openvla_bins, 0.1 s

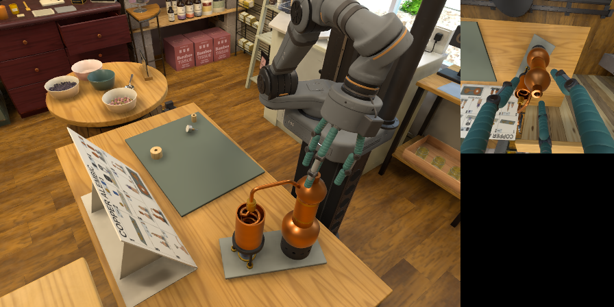R 197 46 708, -22 81 55, 96 27 0, 80. Base. Camera 1641, 1 -74 -67

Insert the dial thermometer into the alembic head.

129 118 125 127 132 131 160 128 128 128
